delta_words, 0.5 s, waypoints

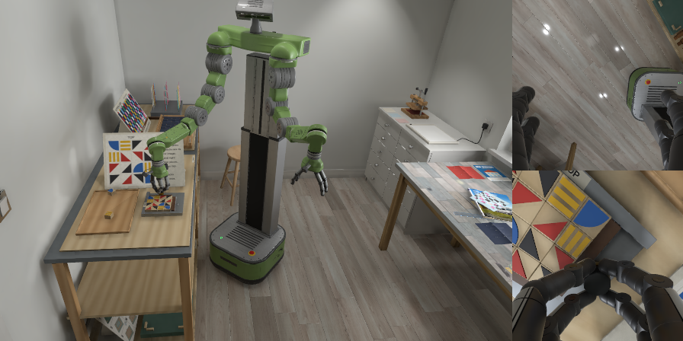R -441 1036 1541, 1 100 0, -74 0 67, 2, tips 19 -9 146, 18 9 145, -18 9 146, -18 -9 146. L 285 850 1346, 0 100 0, -83 0 55, 126, tips 18 74 147, 18 -74 147, -18 -74 147, -18 74 147. Base. Camera 1094, 3 50 86, 100 -5 0

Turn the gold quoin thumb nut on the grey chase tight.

R left 1 cw 68 close 2t500504499i500495498m500494497r500506497 L right 0 tipaway 0 B500500500
